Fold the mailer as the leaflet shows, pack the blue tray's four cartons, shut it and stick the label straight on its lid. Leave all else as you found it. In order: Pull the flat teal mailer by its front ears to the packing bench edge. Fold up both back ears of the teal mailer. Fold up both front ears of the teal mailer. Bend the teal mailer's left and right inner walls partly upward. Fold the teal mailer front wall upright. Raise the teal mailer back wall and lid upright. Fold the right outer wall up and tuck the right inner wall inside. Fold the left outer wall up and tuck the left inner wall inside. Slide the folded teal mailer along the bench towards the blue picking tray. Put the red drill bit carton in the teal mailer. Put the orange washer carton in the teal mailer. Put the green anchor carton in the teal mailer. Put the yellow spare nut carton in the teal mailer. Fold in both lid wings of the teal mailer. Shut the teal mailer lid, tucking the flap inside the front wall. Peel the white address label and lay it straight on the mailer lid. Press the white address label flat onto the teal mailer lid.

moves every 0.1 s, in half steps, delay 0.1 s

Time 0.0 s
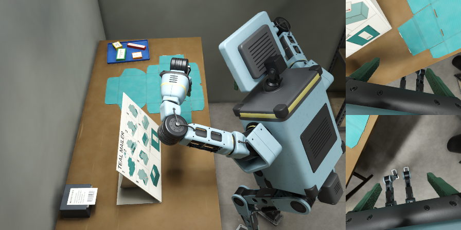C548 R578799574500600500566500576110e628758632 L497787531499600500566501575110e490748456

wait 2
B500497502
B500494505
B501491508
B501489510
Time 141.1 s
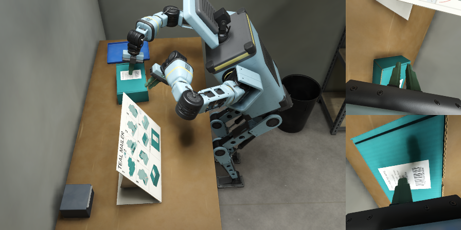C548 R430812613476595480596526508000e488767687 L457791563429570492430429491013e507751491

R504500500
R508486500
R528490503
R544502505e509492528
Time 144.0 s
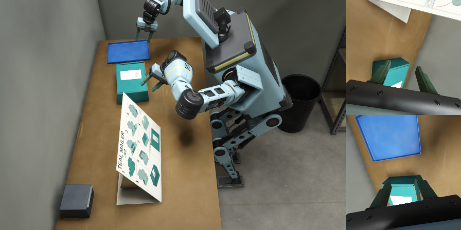C548 R446790663466594494593534512060e510757725 L456791563430570491430429491060e507750491

hold
R500500500
hold
hold
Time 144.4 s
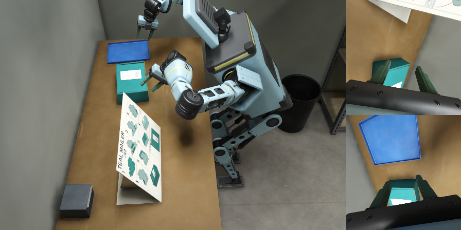C548 R446790666466594495593534512060e512758727 L456791562430570491430429491060e507750491

hold
hold
hold
hold
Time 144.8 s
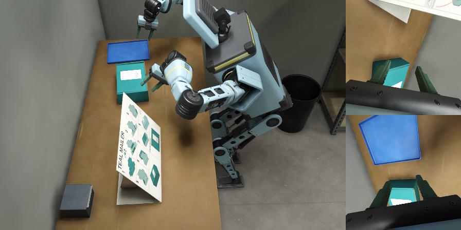C548 R446790666466594495593534512060e512758727 L456791562430570491430429491060e507750492

hold
hold
hold
hold
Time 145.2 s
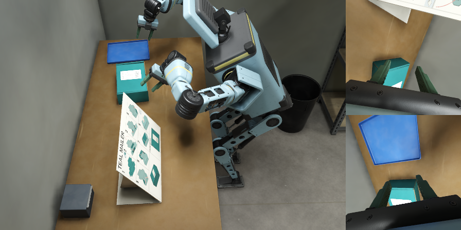C548 R446790666466594495593534512060e512758727 L456791562430570491430429491060e507750492

done
